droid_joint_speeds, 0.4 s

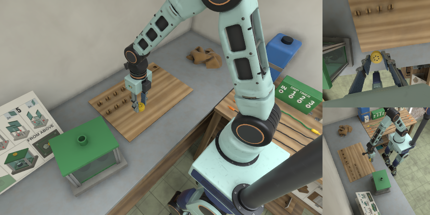R joints -7 27 2 118 -2 36 5, 449 67 192, 0 0 -100, 11 -99 0, 40. Torso joints 438. Base. Camera 35 426 869, 39 -48 -78, -73 -69 6

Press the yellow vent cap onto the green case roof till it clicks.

[-0.40, -0.09, 0.08, -0.29, -0.04, 0.38, 0.37, 0.82, 0.000, 0.000, 0.000, 0.000]
